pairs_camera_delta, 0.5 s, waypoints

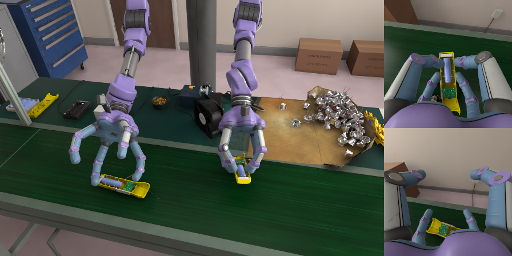R -222 103 721, 3 78 -63, -60 52 61, 144, tips 0 -82 179, 82 0 179, 0 82 179, -82 0 179. L 142 116 786, -4 98 -20, -77 -16 -62, 45, tips 0 31 174, 25 0 172, 5 -33 174, -33 5 174. Camera 661, -5 -77 -63

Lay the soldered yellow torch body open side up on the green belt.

R: position x=-5 y=+12 z=+20 rotation rx=+11.1 ry=-14.2 rz=-4.4 thumb thumb_x=+0 thumb_y=+0 thumb_z=+0 index index_x=+0 index_y=+0 index_z=+0 middle middle_x=+0 middle_y=+0 middle_z=+0 ring ring_x=+0 ring_y=+0 ring_z=+0 | L: position x=-8 y=+26 z=+8 rotation rx=-1.0 ry=+1.5 rz=+1.1 grip=-15 thumb thumb_x=+0 thumb_y=+0 thumb_z=+0 index index_x=+0 index_y=+0 index_z=+0 middle middle_x=-5 middle_y=+7 middle_z=-3 ring ring_x=+7 ring_y=-5 ring_z=-3
